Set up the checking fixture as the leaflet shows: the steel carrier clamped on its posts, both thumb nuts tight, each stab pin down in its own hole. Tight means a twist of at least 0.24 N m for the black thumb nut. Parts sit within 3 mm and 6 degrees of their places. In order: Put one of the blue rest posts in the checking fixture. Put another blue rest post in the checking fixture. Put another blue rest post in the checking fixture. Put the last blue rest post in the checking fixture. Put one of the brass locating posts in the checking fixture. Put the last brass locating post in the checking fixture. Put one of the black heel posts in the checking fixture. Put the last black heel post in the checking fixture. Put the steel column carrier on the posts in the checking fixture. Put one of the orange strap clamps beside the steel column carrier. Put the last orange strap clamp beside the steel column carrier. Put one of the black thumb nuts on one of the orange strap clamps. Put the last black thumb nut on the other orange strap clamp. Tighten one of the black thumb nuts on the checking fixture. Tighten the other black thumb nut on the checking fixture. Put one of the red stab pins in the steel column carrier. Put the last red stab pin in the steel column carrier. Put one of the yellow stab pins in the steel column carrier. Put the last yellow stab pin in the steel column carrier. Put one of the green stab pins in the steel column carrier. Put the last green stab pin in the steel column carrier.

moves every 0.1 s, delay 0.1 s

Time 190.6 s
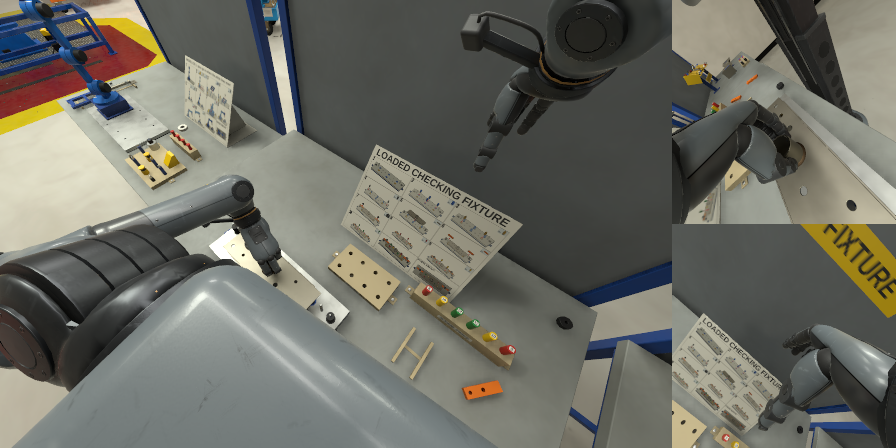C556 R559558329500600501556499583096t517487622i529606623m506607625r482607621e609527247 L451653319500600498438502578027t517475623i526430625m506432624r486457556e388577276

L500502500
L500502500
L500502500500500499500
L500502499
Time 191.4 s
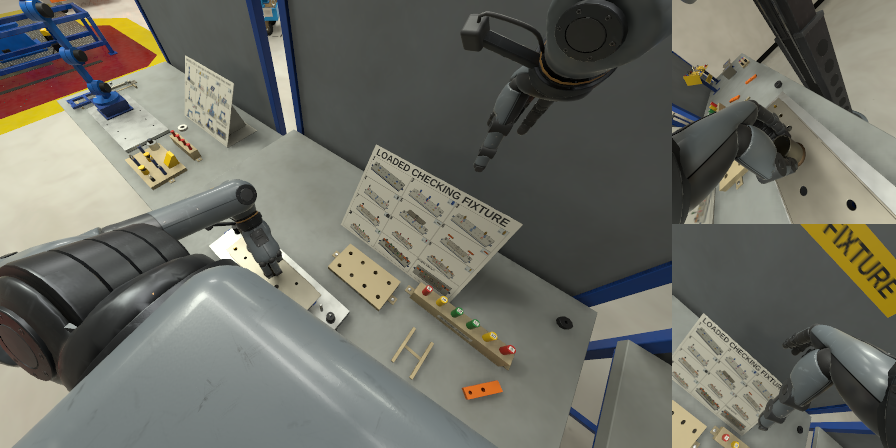C556 R559558329500600501556499583096t517487622i529606623m506607625r482607621e609527247 L451657319501600496439504579027t517475623i526430625m506432624r486457556e389579278

L500502500
L500501499
hold
L500499500
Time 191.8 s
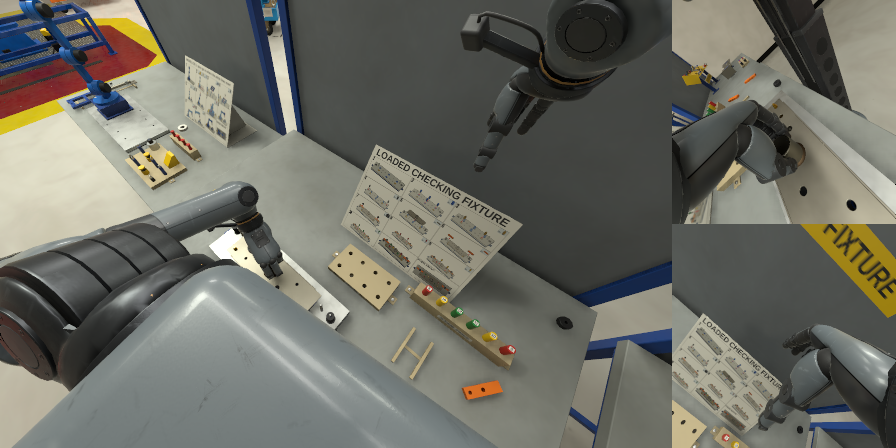C556 R559558329500600501556499583096t517487622i529606624m506607625r482607621e609527247 L451659319501600496439504579027t517474623i526430625m506432625r486457556e389580278

L500499500
hold
L500501500t501483495i499510497m500508497
Lt500498500i500501500m500501500
L500500500t500501500i500499500m500499500
L500499500t500501500i500499500m500499500
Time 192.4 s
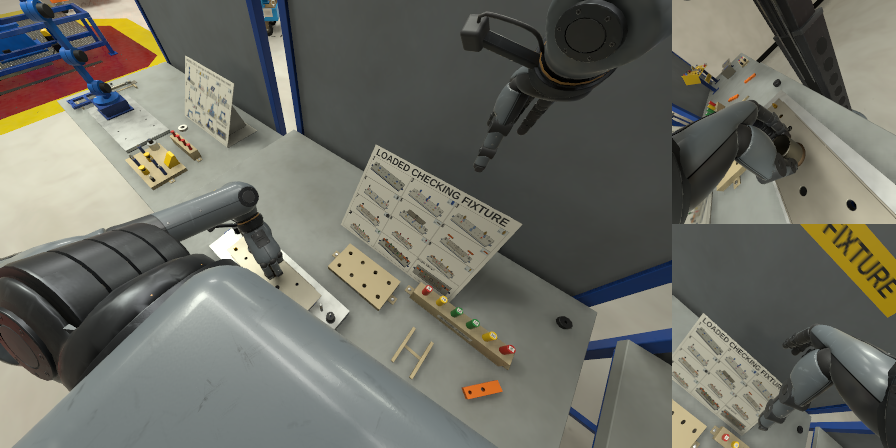C556 R559558329500600501556499583096t517487622i529606624m506607625r482607621e609527247 L451659319501600496439503579030t517476624i526429625m506431625r486457556e389580278

Lt500501500i500498500m500498500
L500499500t500502500i500498500m500498500
L500495500t500508500i501493500m500492500r500501503
L500489499r500501505
L500484499i500497500r500501505
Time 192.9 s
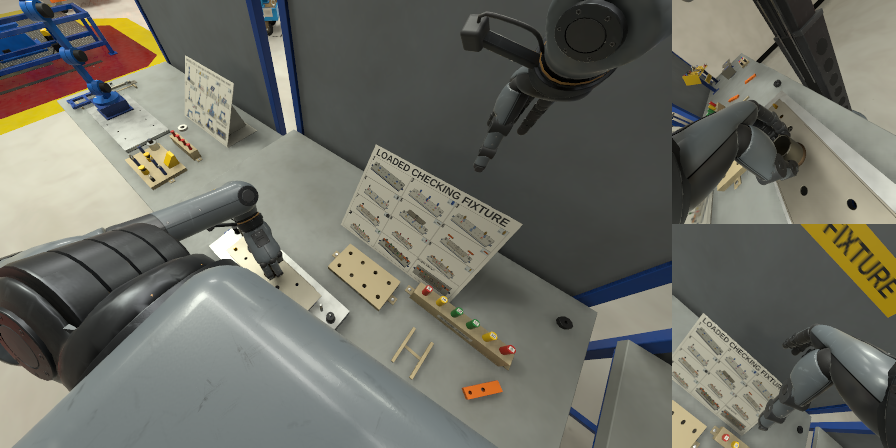C556 R559558329500600501556499583096t517487622i529606623m506607625r482607621e609527247 L451658319501600496439504579037t517480624i526425625m506427625r487458557e389580278

L500480500t500502500r500501506
L500476500501500500500r500501505
L500473499502500500500
L500475499502500500500r500500502
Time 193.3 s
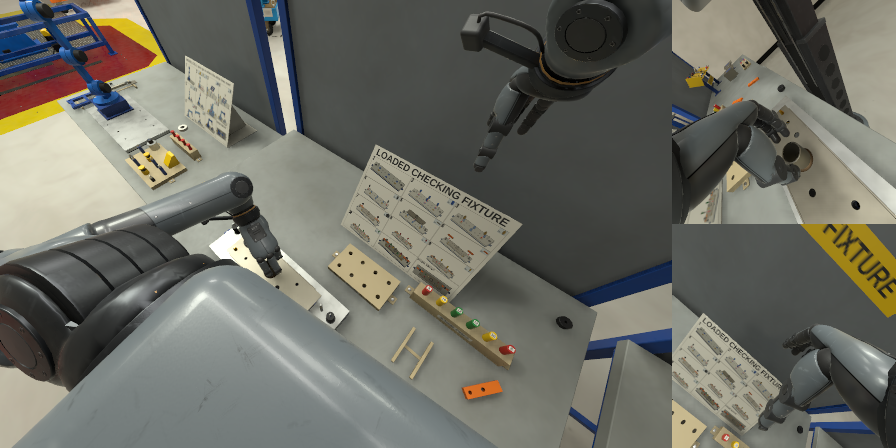C556 R559558329500600501556499583096t517487622i529606623m506607625r482607621e609527247 L451650319501600497439503579047t517485623i526422625m506422625r487460565e387577277

L500482499502500501500
L500489499
hold
L500499501
